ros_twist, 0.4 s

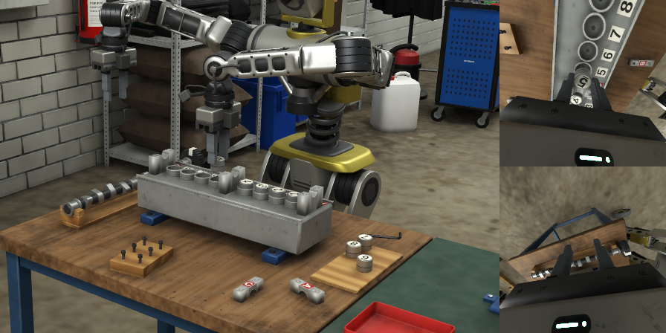R 390 -350 226, 0 0 -100, -100 0 0, 40. L 444 76 170, 0 0 -100, -99 -13 0, 32. Base. Camera 1742 1293 738, -72 -62 -31, -66 75 4

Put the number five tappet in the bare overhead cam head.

right_twist: {linear: {x: 0.000, y: 0.000, z: 0.000}, angular: {x: 0.00, y: 0.00, z: 0.00}}
right_gripper: {position: 0.040}
left_twist: {linear: {x: 0.001, y: -0.003, z: -0.014}, angular: {x: 0.00, y: 0.00, z: 0.00}}
left_gripper: {position: 0.026}
cmd_vel: {linear: {x: 0.000, y: 0.000}, angular: {z: 0.000}}
